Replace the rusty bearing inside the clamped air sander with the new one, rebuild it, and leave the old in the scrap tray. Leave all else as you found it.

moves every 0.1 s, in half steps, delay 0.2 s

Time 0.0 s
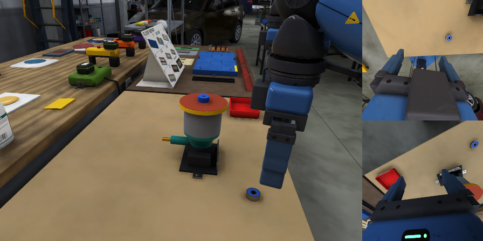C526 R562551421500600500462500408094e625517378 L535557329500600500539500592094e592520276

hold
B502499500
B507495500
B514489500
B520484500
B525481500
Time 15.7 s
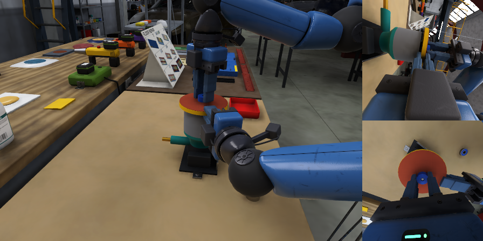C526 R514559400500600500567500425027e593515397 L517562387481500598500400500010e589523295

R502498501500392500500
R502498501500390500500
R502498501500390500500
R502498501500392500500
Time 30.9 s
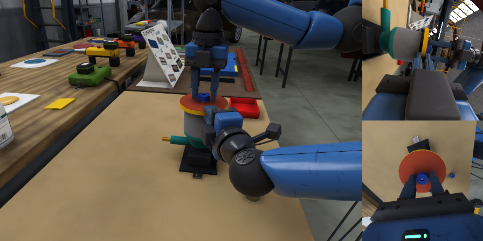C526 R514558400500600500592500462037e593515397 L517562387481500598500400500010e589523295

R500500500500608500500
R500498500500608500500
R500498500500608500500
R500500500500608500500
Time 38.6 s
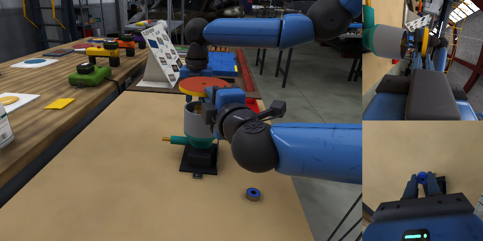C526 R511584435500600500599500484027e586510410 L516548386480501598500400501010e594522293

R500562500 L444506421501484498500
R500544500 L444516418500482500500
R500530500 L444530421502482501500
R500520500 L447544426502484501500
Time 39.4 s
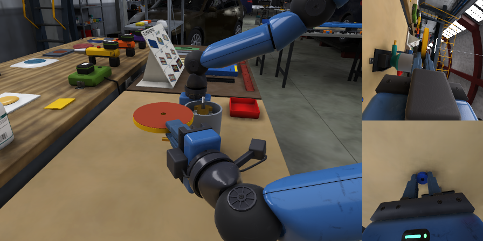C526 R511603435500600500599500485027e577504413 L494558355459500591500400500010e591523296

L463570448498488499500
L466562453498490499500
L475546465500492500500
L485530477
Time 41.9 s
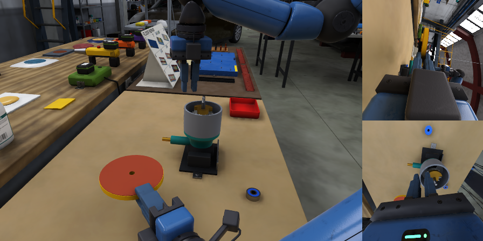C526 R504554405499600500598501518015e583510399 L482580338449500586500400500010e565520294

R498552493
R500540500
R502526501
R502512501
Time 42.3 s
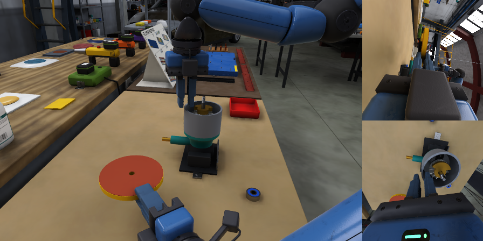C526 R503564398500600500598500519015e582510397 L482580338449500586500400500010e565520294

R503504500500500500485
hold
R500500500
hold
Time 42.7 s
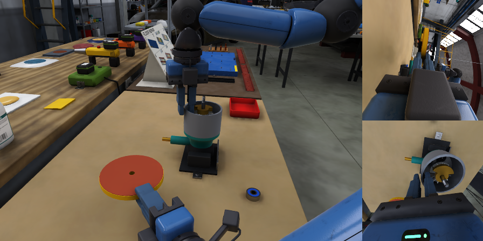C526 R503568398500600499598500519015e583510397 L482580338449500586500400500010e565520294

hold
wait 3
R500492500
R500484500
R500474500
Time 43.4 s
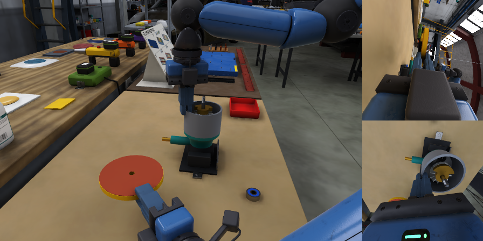C526 R503568398500600499598500519004e583510397 L482580338449500586500400500010e565520294

R500466500
R504472498
R504482498
R500490500
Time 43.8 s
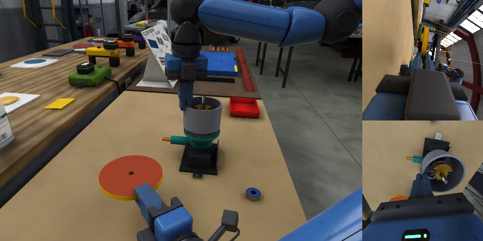C526 R502564398500600500598500519003e582510397 L482580338449500586500400500010e565520294

hold
hold
hold
hold
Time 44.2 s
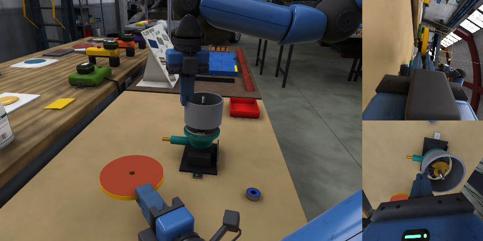C526 R503561398500600500598500519003e582510397 L482580338449500586500400500010e565520294

hold
R503498500
hold
hold
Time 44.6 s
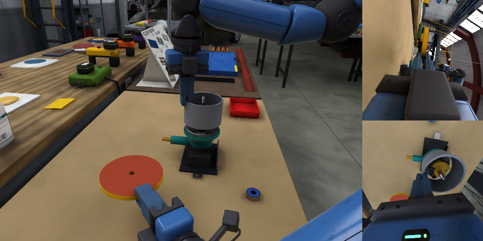C526 R503561398500600499598500519003e582510397 L482580338449500586500400500010e565520294

R501498498
hold
hold
R500480500
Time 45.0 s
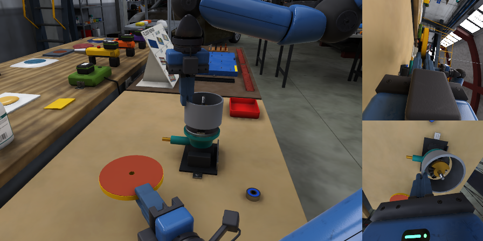C526 R503561398500600499598500519003e583510397 L482580338449500586500400500010e565520294

R500460500
R500440500
R502426501
R506424505500500506500
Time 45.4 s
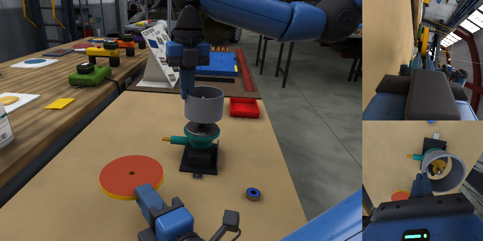C526 R503555398500600500598500519003e582510397 L482580338449500586500400500010e565520294

R517432511501500511500
R545464530501500514500
R571502550501500511500
R581532553500508500500
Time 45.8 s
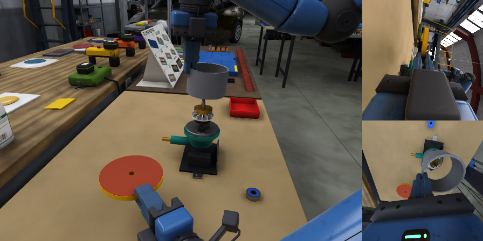C526 R506540400494600500598506519003e583510397 L482580338449500586500400500010e565520294

R579550552499518492500
R573564547499522486500
R567572541499524486500
R563576540499526492500
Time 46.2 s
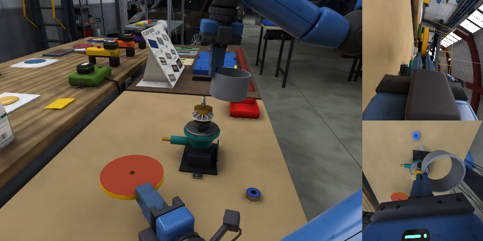C526 R523548411494600500599506510003e599517400 L483580338449500586500400500010e565520294

R560576538500526497500
R554578533501522498500
R543582526501518498500
R527584518500512500500
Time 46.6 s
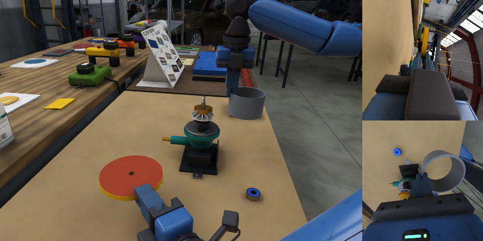C526 R537565420500600500600500491003e611521400 L482580338449500586500400500010e565520294

R513582509
R506568502
R503550500
R500532500
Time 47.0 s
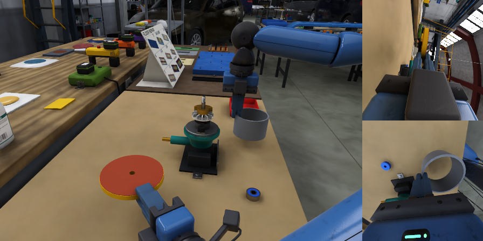C526 R542584423500600499599500484003e618522399 L483580338449500586500400500010e565520294

R500520500
R500510500
R500502500500500500511
R500500500
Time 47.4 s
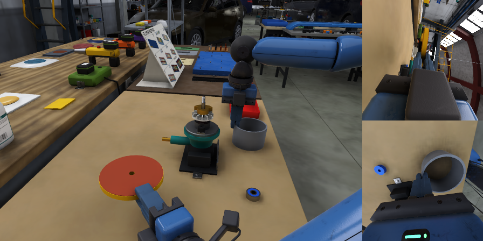C526 R542591423500600500599500484003e618522399 L482580338449500586500400500010e565520294

hold
R500498500
hold
hold
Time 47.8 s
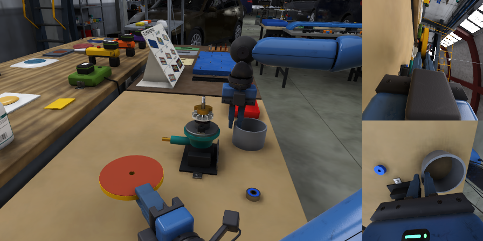C526 R542591423500600500599500484014e617522399 L482580338449500586500400500010e565520294

hold
hold
hold
hold
hold
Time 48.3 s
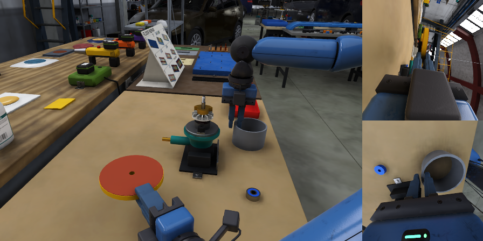C526 R542591423500600500599500484014e617522399 L482580338449500586500400500010e565520294

R500500500
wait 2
R500480500
R500458500
R495436496
R488418490500500500520
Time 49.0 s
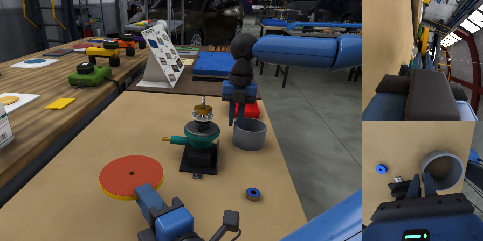C526 R542588423500600500599500484014e618522399 L482580338449500586500400500010e565520294

R477412481
R467418471500500500540
R456424462500498500540
R450432457498498499540
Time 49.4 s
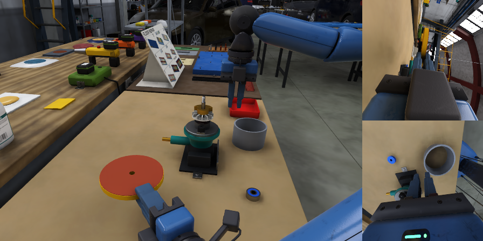C526 R538570420500600500599500484014e616522399 L483580338449500586500400500010e565520294

R445442453498500499540
R439452448500500500527
R433470443
R432492442
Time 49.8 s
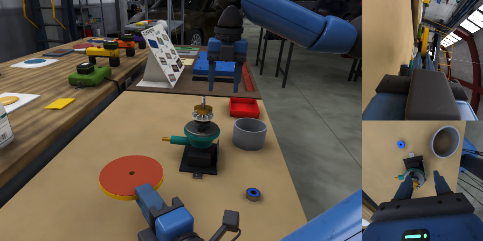C526 R527556410500600500599500484054e605519400 L482580338449500586500400500010e565520294

R453532460
R480564483
R497568497
R502554501
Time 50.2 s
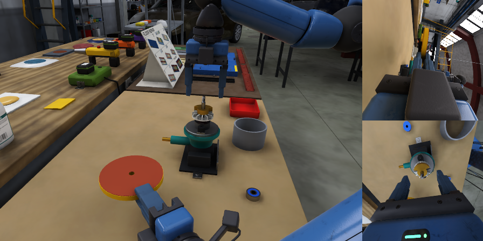C526 R514558400500600500599500485070e593515397 L482580338449500586500400500010e565520294

R502538501
R502526501
hold
R500502500500500500460
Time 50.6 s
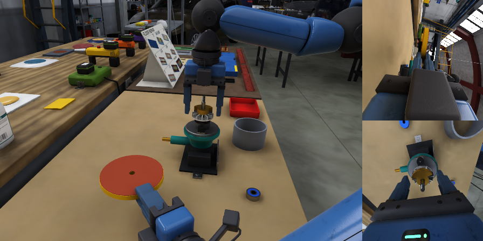C526 R514569400500600500599500485070e594515397 L483580338449500586500400500010e565520294

R500502500500500500460
R500502500500500500460
R500500500500500500460
R500500500500500500490
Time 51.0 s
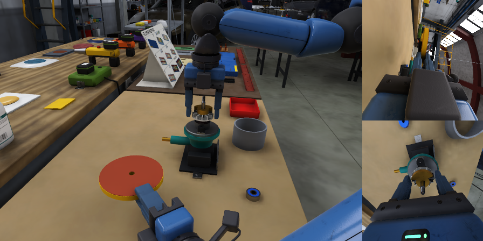C526 R514571400500600500599500485056e594516397 L482580338449500586500400500010e565520294

R500500500500500500490
R500500500500500500490
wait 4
R500480500
R500460500
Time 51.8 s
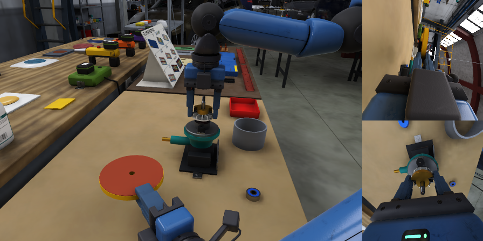C526 R514571400500600500599500485054e594515397 L482580338449500586500400500010e565520294

R500440500
R504428498
R517430496
R535444490
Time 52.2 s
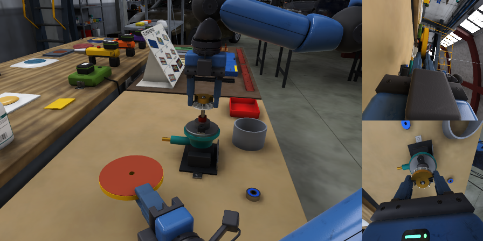C526 R514561400500600500599500485054e593515397 L482580338449500586500400500010e565520294

R562476482500500500500
R585508478
R582530478
R568540482
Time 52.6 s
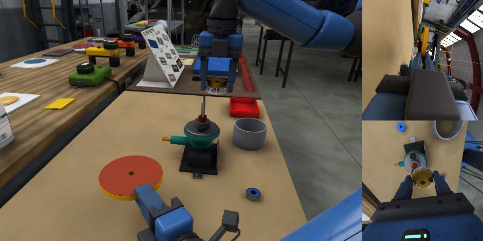C526 R524552397499600500599501485054e598517396 L482580338449500586500400500010e565520294

R553544484
R542544488
R535542490
R531542492
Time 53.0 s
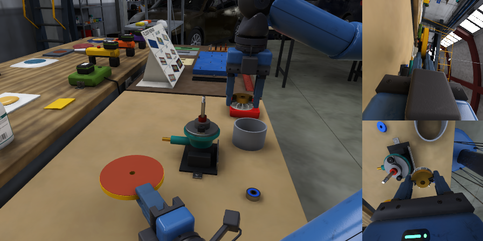C526 R538561393499600500599501485054e615521395 L483580338449500586500400500010e565520294

R525542492
R521540494
R517542496
R510542498
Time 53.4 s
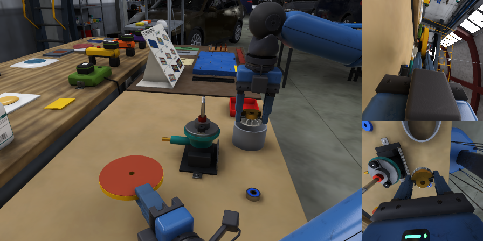C526 R545571392500600500599500485054e623522395 L482580338449500586500400500010e565520294

R508542499
R506540500
R503540500
R501542498
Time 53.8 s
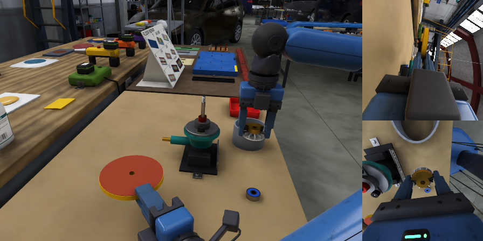C526 R547581391500600500599500485054e627523396 L482580338449500586500400500010e565520294

R501540498
R500540500
R500540500
R500540500
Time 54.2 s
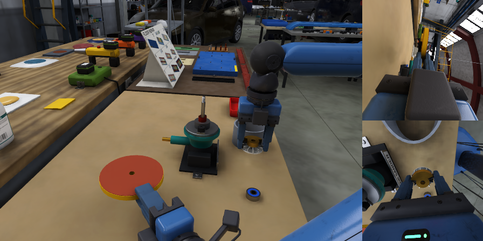C526 R547590391500600500599500485054e627523396 L482580338449500586500400500010e565520294

R500538500
R502534501
R502528501
R500520500
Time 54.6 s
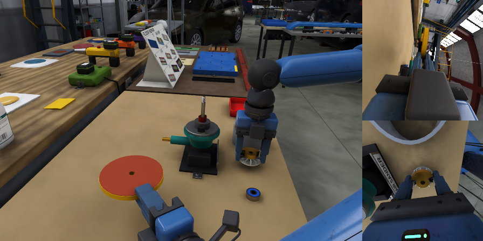C526 R547600391500600500599500485054e625523395 L482580338449500586500400500010e565520294

hold
R501502498500500500511
R501500498
R500498500
R500498500
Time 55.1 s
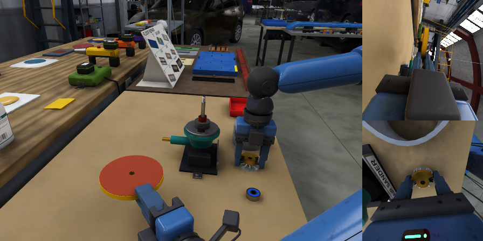C526 R547603391500600500599500485054e624522395 L482580338449500586500400500010e565520294

hold
hold
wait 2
R502482501
R500460500
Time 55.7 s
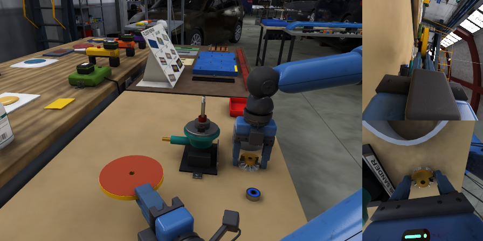C526 R547603391500600500599500485065e624522395 L482580338449500586500400500010e565520294

R496434499
R490418497500504500489
R475414495500518500500
R458420493498534499472
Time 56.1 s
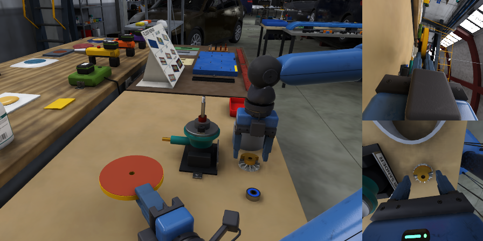C526 R546594391499600500599501485065e626523395 L482580338449500586500400500010e565520294

R441428489500548497500
R428438486501554498467
R421448491500554500500
R419460497500546500500
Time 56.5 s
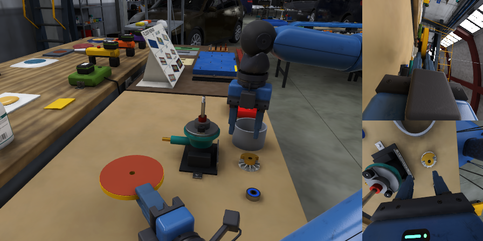C526 R538577389500600500592500461043e618522395 L483580338449500586500400500010e565520294

R415480507500526500500
R417500514500508500500
R444522513
R476536506
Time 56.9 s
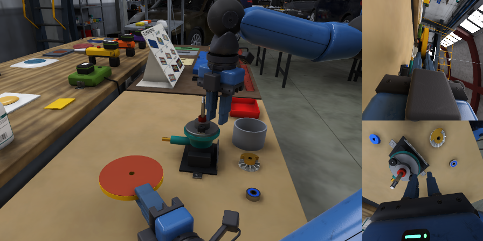C526 R519568389500600500575500434024e599517394 L482580338449500586500400500010e565520294

R496536502
R502524501
R503512500
R501504498499500502476
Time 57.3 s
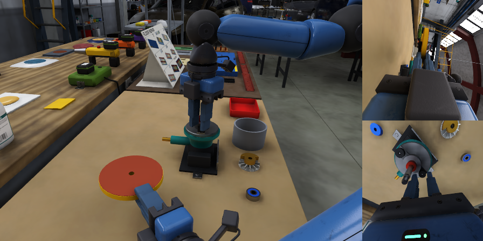C526 R512575390501600500575500434024e591514394 L482580338449500586500400500010e565520294

hold
R500500500
hold
hold
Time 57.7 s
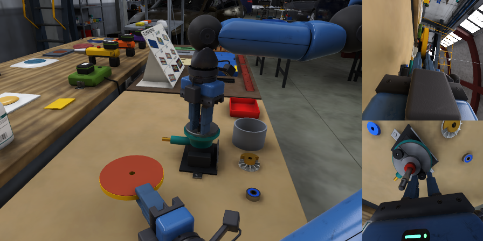C526 R512576390500600500575500434024e592515394 L482580338449500586500400500010e565520294

hold
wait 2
R502500501500492500500
R503500500500478500500
R503500500500452500500
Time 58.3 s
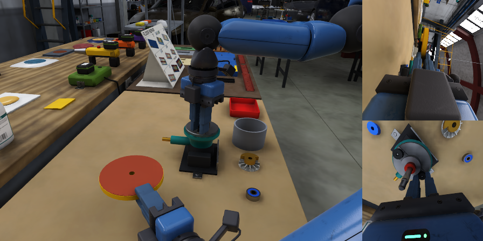C526 R512576390500600500575500434017e592515394 L482580338449500586500400500010e565520294

R504500498500428500500
R504500498502416501500
R506500500502414501500
R506500500500414500500
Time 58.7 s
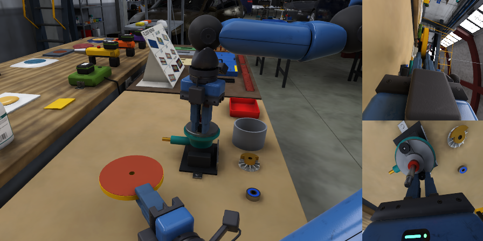C526 R512576390500600499593500463016e592515394 L482580338449500586500400500010e565520294

R506500500500418500510
R504500501500442500507
R503500500500470500500
R501500498500496500500
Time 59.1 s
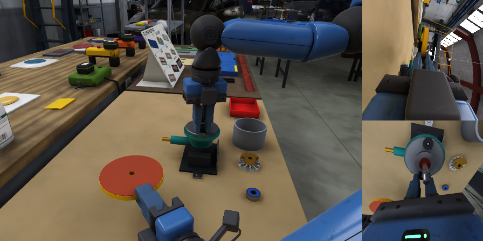C526 R513576390500600500596500527016e593515394 L482580338449500586500400500010e565520294

R498500499500520500500
R496498499500556500500
R496498499500586500500
R494500498500596500500
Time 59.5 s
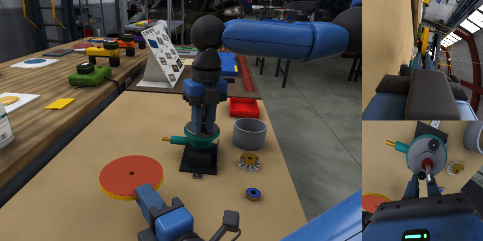C526 R514577390500600500594500533023e593515394 L482580338449500586500400500010e565520294

R493500499500598500500
R493500502500600500500
R495500503500594500489
R496498502500566500500
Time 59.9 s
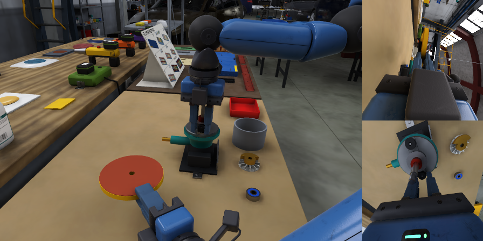C526 R512577390500600500593500464023e592515394 L482580338449500586500400500010e565520294

R497498500500534500500
R500500500500504500500
R501500498500476500500
R505500497500438500500
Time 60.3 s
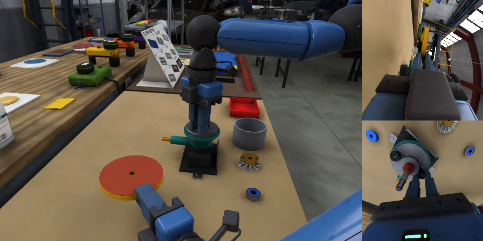C526 R511577390500600500564500423018e591514394 L482580338449500586500400500010e565520294

R507500495500404500494
R508500497500390500500
R510500498500390500500
R510500501500390500500
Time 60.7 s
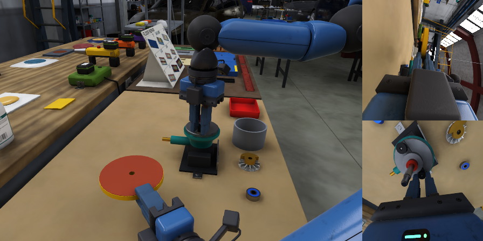C526 R512577389500600500591500458018e592515394 L482580338449500586500400500010e565520294

R510500501500394500510
R507500501500424500506
R504500501500460500500
R502498501500494500500
